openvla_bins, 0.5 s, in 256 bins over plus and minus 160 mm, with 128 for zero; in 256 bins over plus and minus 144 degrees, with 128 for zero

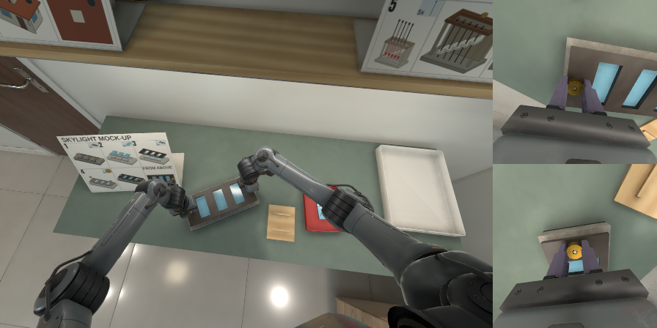R 10 102 930, 0 40 92, 40 84 -36, 27. L -241 195 891, 0 40 92, 94 -32 14, 29. Base. Camera 974, 0 -40 -92

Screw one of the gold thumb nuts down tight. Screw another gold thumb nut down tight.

128 128 128 128 147 173 50 128 128 128 128 148 173 49 128 128 128
